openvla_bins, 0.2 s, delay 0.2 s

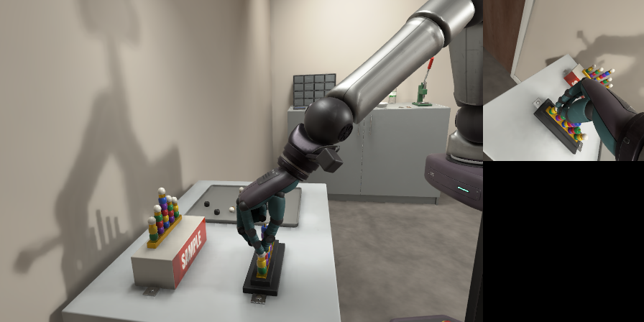R 35 144 558, 3 97 26, -100 4 -4, 0, tips 15 43 124, 24 51 125, 6 49 124, -10 40 62, -21 39 56. Base. Camera 365, -5 -96 -26

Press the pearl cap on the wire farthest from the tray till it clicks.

128 120 126 128 128 128 0 128 126 128 128 129 128 128 128 128 128 128 128 128 128 128 128 128 128
